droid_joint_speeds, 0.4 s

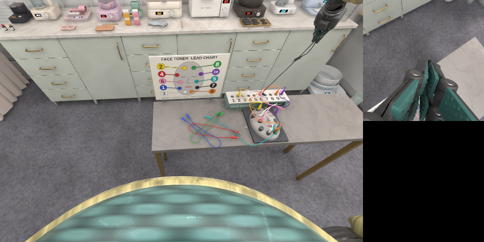R joints 132 43 23 73 102 53 65, 920 -643 404, 34 -36 -87, -72 -69 0, 3. Torso joints 790. Base. Camera 125 -2 810, 60 0 -80, 0 -100 0

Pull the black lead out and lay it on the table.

[0.00, 0.00, 0.00, -0.01, 0.01, 0.01, -0.02, 1.00, 0.000, 0.000, 0.000, 0.000]
